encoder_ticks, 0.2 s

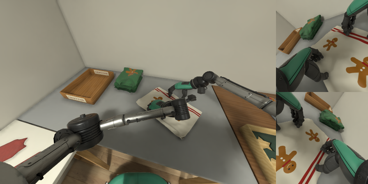R joints 65 57 -65 82 103 -55 -44, 563 -250 27, -3 7 -100, 56 83 4, 54, tips 15 12 124, 22 81 126, 4 82 125, -13 82 122, -28 84 109. L joints 60 -4 -78 89 12 -111 105, 445 -118 23, 5 -5 -100, -86 -51 -2, 54, tips 15 -12 124, 21 -82 125, 4 -82 125, -13 -82 122, -28 -84 109. Torso joints 228. Base. Head 0 36. Camera 150 0 482, 71 0 -70, 0 -100 0
2788,2700,1312,2981,3214,1420,1550,54,15,12,124,22,81,126,4,82,125,-13,82,122,-28,84,109,2731,2007,1162,3059,2188,788,3248,54,15,-12,124,21,-82,125,4,-82,125,-13,-82,122,-28,-84,109,228,0,0,2048,2047,2459

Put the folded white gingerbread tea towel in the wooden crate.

2779,2690,1310,2968,3214,1429,1540,54,15,13,124,21,81,126,4,82,125,-13,82,122,-28,84,109,2742,2016,1141,3052,2208,807,3266,55,15,-12,124,21,-82,125,4,-82,125,-13,-81,122,-28,-84,109,228,0,0,2048,2047,2459
